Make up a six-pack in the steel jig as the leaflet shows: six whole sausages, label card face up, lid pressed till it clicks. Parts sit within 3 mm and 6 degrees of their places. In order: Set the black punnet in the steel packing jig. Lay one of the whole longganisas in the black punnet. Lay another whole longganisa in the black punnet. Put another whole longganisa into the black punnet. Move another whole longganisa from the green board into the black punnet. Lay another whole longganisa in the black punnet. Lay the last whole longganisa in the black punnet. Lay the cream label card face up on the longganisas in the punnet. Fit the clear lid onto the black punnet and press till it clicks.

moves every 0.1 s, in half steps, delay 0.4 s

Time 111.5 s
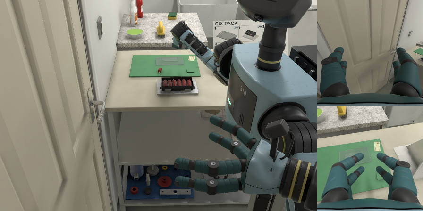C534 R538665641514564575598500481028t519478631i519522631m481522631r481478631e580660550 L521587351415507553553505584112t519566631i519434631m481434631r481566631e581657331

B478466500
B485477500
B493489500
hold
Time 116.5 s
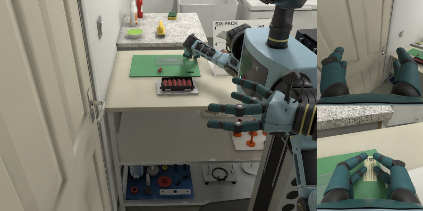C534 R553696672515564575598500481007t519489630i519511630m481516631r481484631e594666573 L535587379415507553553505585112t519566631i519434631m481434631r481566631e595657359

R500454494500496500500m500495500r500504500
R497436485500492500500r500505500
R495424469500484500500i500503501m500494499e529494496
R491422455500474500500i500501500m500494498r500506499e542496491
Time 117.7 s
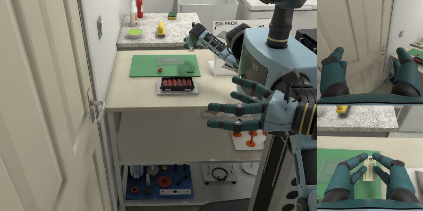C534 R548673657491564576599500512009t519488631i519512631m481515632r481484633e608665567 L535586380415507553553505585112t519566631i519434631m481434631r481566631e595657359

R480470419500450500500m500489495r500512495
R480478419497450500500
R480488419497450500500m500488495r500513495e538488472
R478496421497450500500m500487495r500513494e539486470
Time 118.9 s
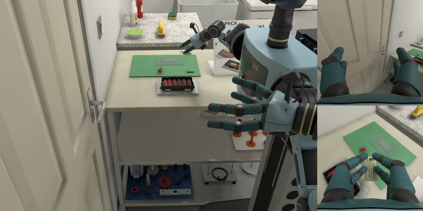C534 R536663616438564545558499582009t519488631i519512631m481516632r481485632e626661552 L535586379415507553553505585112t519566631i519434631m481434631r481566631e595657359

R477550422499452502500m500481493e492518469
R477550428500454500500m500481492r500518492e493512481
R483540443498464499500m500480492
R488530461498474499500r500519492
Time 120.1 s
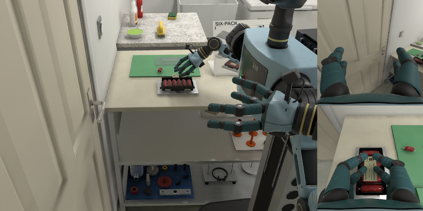C534 R527679586423564500500500600009t519488631i519512631m481516632r481485632e629662542 L535587379415507553553505585112t519566631i519434631m481434631r481566631e595657359

R497500503m500475488r500524489
hold
Rm500474487r500525488
hold
Rm500473487r500526488
Rm500473486
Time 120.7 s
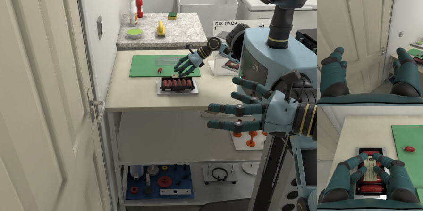C534 R526679586423564500500500600009t519488631i519512631m481516632r481484632e629662543 L535587379415507553553505585112t519566631i519434631m481434631r481566631e595657359

R499508502r500527487
R493522502501500498500m500472486
R490536502m500472485r500528486
R490542502m500471485
R495540503m500471484r500529485
R497530503500498500500
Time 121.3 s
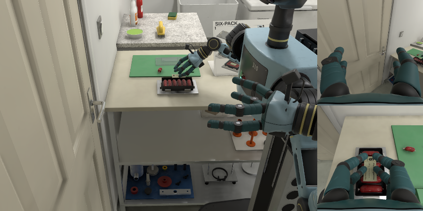C534 R526680586423564500499500600009t519488631i519512631m481515632r481484632e628663543 L535586379415507553553505585112t519566631i519434631m481434631r481566631e595657359

R499518502m500470484r500530485
R500508500m500470483r500530484
Rm500469483r500531484
Rm500469482r500531483
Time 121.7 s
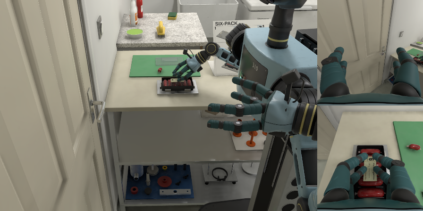C534 R525686587423564500499499600009t519488631i519512631m481515632r481484632e627664542 L535587379415507553553505585112t519566631i519434631m481434631r481566631e595657359

Rr500532483
Rm500468481r500532482
R502502501
R502504501r500533482
R502506501m500467480r500533481
R499508502r500534481
Rt500489500i500511500m500476484r500524484
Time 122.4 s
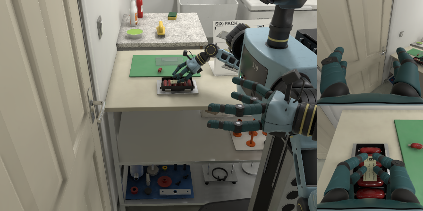C534 R525688587423564499499499600009t519488631i519512631m481515632r481484632e627664542 L535587379415507553553505585112t519566631i519434631m481434631r481566631e595657359

Rm500478484r500523484
Rm500480486r500522485
Rm500481488r500520487
R502500501m500482489r500519488
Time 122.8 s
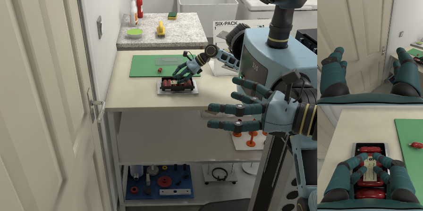C534 R525689587423564499499499600009t519488631i519513631m481515632r481484632e627664541 L535587379415507553553505585112t519566631i519434631m481434631r481566631e595657359

Rm500482490r500518490
Rm500483491r500516491
Rm500484493r500515493
Rm500485494r500514494
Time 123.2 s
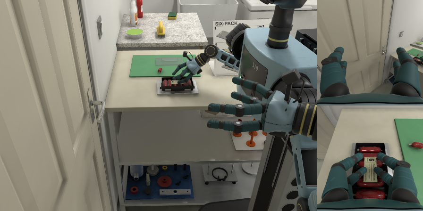C534 R525689587423564499499499600030t519477631i519523631m481517629r481484629e627664541 L535587379415507553553505585112t519566631i519434631m481434631r481566631e595657359

Rm500486495r500513495
Rm500487495r500512496
Rm500488496r500511497
Rm500490497r500510498
Rm500491498r500509498
Rm500492498r500507498
Rm500494499r500506498
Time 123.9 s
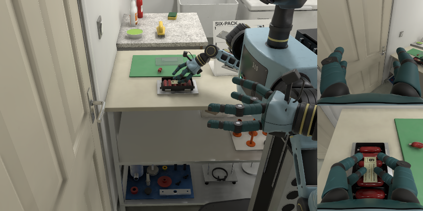C534 R525689587423564499499499600030t519477631i519523631m481516628r481484628e627664541 L535587379415507553553505585112t519566631i519434631m481434631r481566631e595657359

Rm500495499r500505499
Rm500496499r500503499
Rm500498500r500502500
Rm500499500r500501500
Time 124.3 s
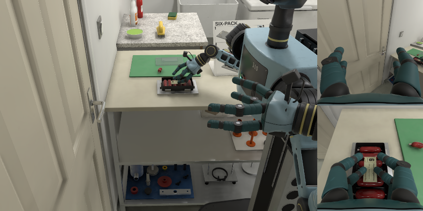C534 R525689587423564499499499600030t519477631i519523631m481516629r481484629e627664541 L535587379415507553553505585112t519566631i519434631m481434631r481566631e595657359

Rm500501500r500499500
Rm500502500r500498500
Rm500504501r500496501
Rm500506501r500495501
Rr500495501
Rm500504501
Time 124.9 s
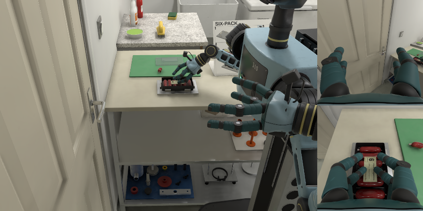C534 R525689587423564499499499600030t519477631i519523631m481516630r481484630e627664541 L535587379415507553553505585112t519566631i519434631m481434631r481566631e595657359

hold
hold
Rt500502499i500497499m500497499r500503499
Rt500506498i500491498m500492498r500508498
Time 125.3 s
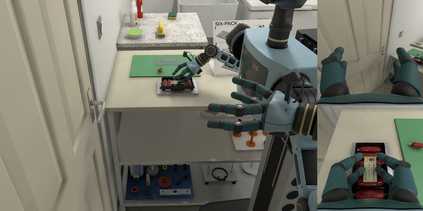C534 R525689587423564499499499600030t519477631i519523631m481521631r481479631e627664541 L535586379415507553553505585112t519566631i519434631m481434631r481566631e595657359

R499502502t500502500i500497500m500497500r500502500
Rt500504499i500494499m500494499r500505499
Rt500500501i500499500m500499500r500500501
R502500501t500500501i500502501m500502501r500498501
Rt500503501i500497501m500497501r500502501
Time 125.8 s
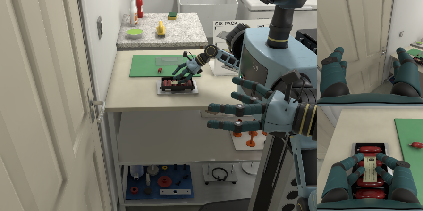C534 R525689587423564499499499600021t519481630i519518630m481518630r481482630e627664541 L535587379415507553553505585112t519566631i519434631m481434631r481566631e595657359

Rt500504500i500497501m500497501r500503501
Rt500505500i500496500
Rt500502500i500498500m500499500r500502500
Rt500503499i500495498m500495498r500505498
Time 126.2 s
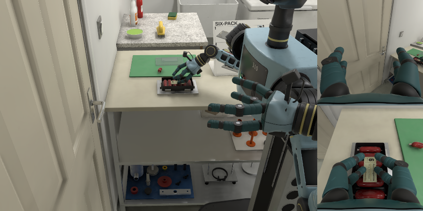C534 R525689587423564499499499600021t519481631i519518631m481518630r481482631e627665541 L535587379415507553553505585112t519566631i519434631m481434631r481566631e595657359

Rt500504498i500493497m500492497r500508497
hold
Rr500508497
hold
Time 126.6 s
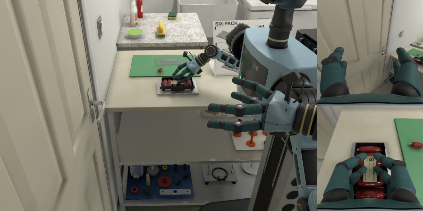C534 R525689587423564499499499600013t519485631i519515631m481516631r481484631e627664541 L535587379415507553553505585112t519566631i519434631m481434631r481566631e595657359

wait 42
R500496500
R500494500
R500492500
hold
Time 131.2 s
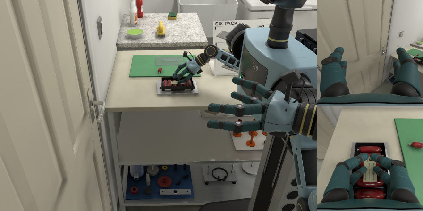C534 R525689587423564499499499600003t519489629i519508628m481516631r481484631e627664541 L535587379415507553553505585112t519566631i519434631m481434631r481566631e595657359

hold
hold
R499502502
R497504500
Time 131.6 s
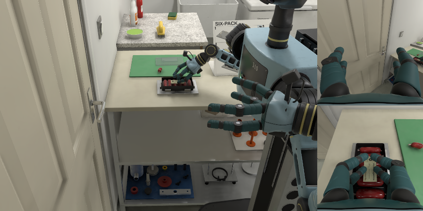C534 R525688587423564499499499600003t519489629i519508628m481516631r481484631e627664541 L535587379415507553553505585112t519566631i519434631m481434631r481566631e595657359

R496506502
R496506502
Rt500497501i500503501m500495498r500504498
Rt500492501i500510502m500502499r500498499
Rt500489502i500514503m500507500r500494500
Rt500491501i500513502m500508500r500493500
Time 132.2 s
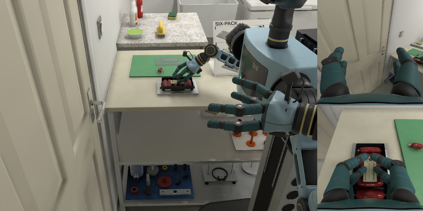C534 R524689587423564499499499600003t519489629i519508628m481516631r481484631e626665542 L535587379415507553553505585112t519566631i519434631m481434631r481566631e595657359

hold
Rm500503500
Rt500499500r500499500
hold
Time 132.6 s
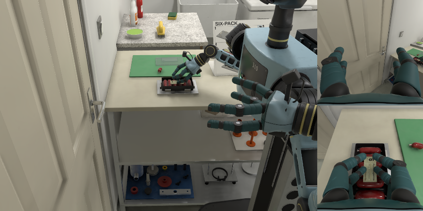C534 R524689587423564499499499600016t519483630i519515630m481517631r481482631e626665542 L535586379415507553553505585112t519566631i519434631m481434631r481566631e595657359

hold
R500492500
R500480500
R499464507
R496452517498500499500t500493500i500506500m500506500r500494500
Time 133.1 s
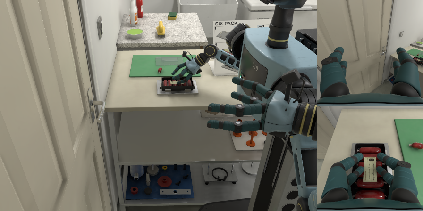C534 R524689587423564499499499600030t519477631i519523631m481523631r481477631e626665542 L535587379415507553553505585112t519566631i519434631m481434631r481566631e595657359

R490448536500500497500t500486500i500513500m500514500r500487500
R482452555500500497500m500513500r500487500
R475464581500500494500
R471476599500500494500
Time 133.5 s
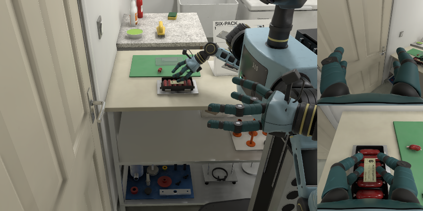C534 R524684588424565499499500600032t519476631i519524631m481524631r481476631e626664544 L535587379415507553553505585112t519566631i519434631m481434631r481566631e595657359

R468484612501502493500
R468488617501502493500
R468490623502502491500
R471492623502500491500
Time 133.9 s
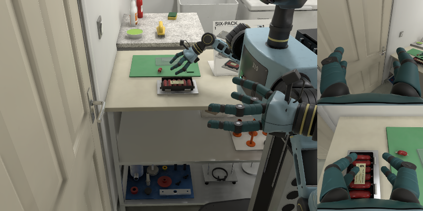C534 R520677600426567498498500600056t519464631i519535631m481536631r481464631e621663558 L535587379415507553553505584112t519566631i519434631m481434631r481566631e595657359

R474496623503502490500
R480500622502502489500
R487504623503502487500
R497510624503502487500
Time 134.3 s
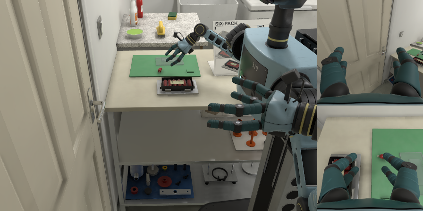C534 R515676621429570498498501600056t519463631i519536631m481536631r481464631e610658574 L535586380415507553553505584112t519566631i519434631m481434631r481566631e595657359

R511518620503502484500
R524528610504502483500
R531530590504502483500
R532528567505502485500
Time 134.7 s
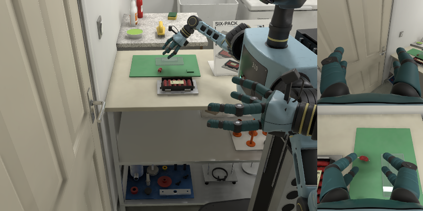C534 R513676642434575498497501600057t519463631i519536631m481536631r481464631e597650586 L535586380415507553553505584112t519566631i519434631m481434631r481566631e595657359

R524518539
R514510517502502494500
hold
hold
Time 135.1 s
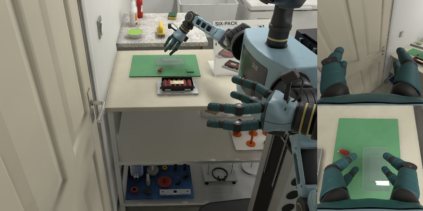C534 R517681659441581498498501600057t519463631i519536631m481536631r481464631e587640593 L535586380415507553553505584112t519566631i519434631m481434631r481566631e595657359

hold
hold
hold
R503498497
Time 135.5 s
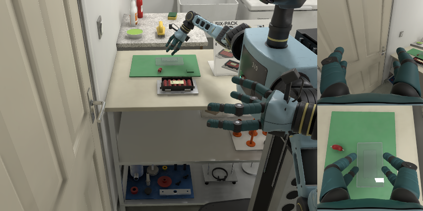C534 R519682661443582499498500600057t519463631i519536631m481536631r481464631e585639593 L535586380415507553553505585112t519566631i519434631m481434631r481566631e595657359

hold
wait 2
R497508497
R490520497
R481536497
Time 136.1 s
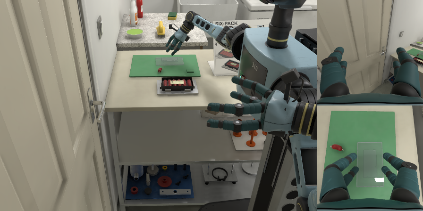C534 R519682661443582499498500600057t519463631i519536631m481536631r481464631e586639593 L535586380415507553553505585112t519566631i519434631m481434631r481566631e595657359

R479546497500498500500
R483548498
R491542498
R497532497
